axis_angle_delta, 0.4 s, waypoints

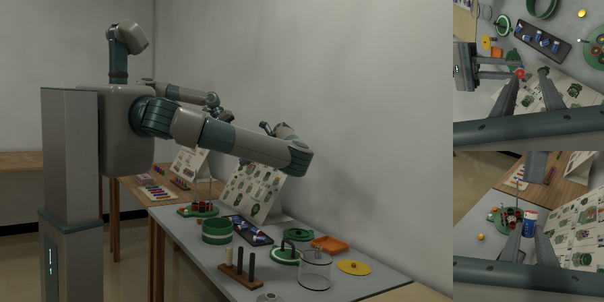R 648 -61 1034, 0 79 -62, 100 1 0, 25. L 639 20 1096, -1 -59 -81, -22 79 -57, 41. Base. Camera -546 -1138 1348, 70 70 -16, 71 -70 4

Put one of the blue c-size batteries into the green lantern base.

right position: -0.1 0.1 0.0; gripper: 0.0
left position: 0.8 -5.5 -4.1; rotation: -0.85 -0.23 0.48 2.9
base: 0.0 0.0 0.0
